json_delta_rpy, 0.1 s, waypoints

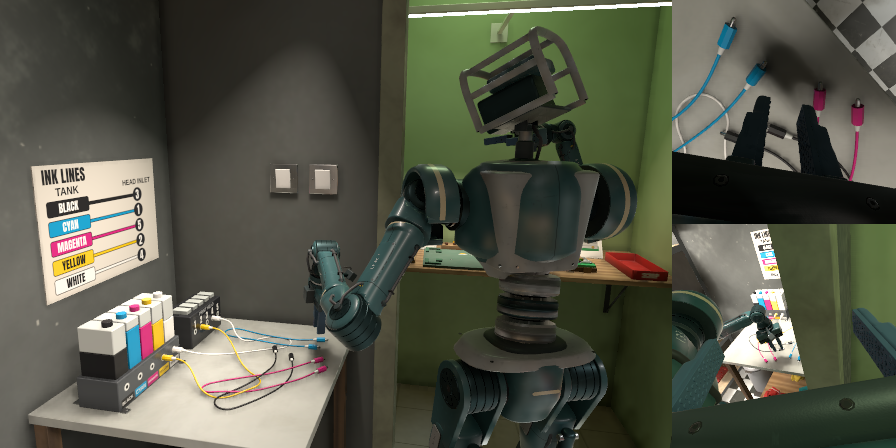R 355 -125 564, -2 99 -14, 100 2 0, 110. L 222 428 87, 15 5 -99, -98 -13 -16, 24. Base. Camera -905 600 570, 97 -18 -18, -19 -98 1

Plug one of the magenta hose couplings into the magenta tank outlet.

{"right": {"position": {"x": -0.4, "y": 0.1, "z": -0.2}}, "left": {"position": {"x": -0.1, "y": -0.5, "z": -0.1}, "rotation": {"roll": 0.0, "pitch": -0.3, "yaw": 0.8}}, "base": {"forward": 12.9, "left": -7.3, "turn_left": 3.0}}
